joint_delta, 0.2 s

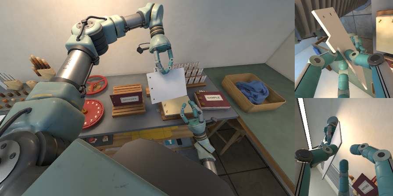R joints 12 5 -25 78 -38 62 -149, 505 16 175, 43 62 66, 29 60 -75, 26, tips 0 -21 146, 18 11 146, -18 10 146. L joints 100 33 -95 62 -88 132 41, 505 168 323, -49 -48 -73, 42 60 -68, 0, tips 0 10 145, 4 -4 145, -5 -4 145. Torso joints 351. Base. Head 28 48. Camera 95 38 623, 59 31 -75, 46 -89 0

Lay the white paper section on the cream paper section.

R546479495430466610402501t500500500i500500500m500500500 L500500500500500501500534t500473481i470519469m531519470 B500500500 E500500
